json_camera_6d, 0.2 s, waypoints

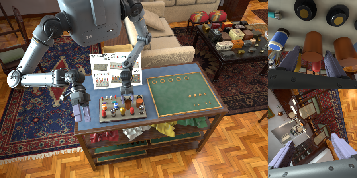R -232 140 856, 24 95 -21, 14 18 97, 94. L -46 97 1411, 6 94 34, 99 -9 8, 64. Base. Camera 2030, 0 -66 -75
{"right": {"position": [-0.232, 0.140, 0.856], "rotation": [-0.961, 0.260, 0.089, 0.139, 0.179, 0.974], "gripper": 0.094}, "left": {"position": [-0.046, 0.097, 1.411], "rotation": [-0.109, -0.337, 0.935, 0.992, -0.093, 0.083], "gripper": 0.064}, "base": [0.000, 0.000, 0.000]}

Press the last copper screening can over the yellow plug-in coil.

{"right": {"position": [-0.232, 0.140, 0.855], "rotation": [-0.961, 0.261, 0.089, 0.139, 0.179, 0.974], "gripper": 0.094}, "left": {"position": [-0.046, 0.084, 1.392], "rotation": [-0.113, -0.343, 0.933, 0.992, -0.089, 0.087], "gripper": 0.064}, "base": [0.000, 0.000, 0.000]}
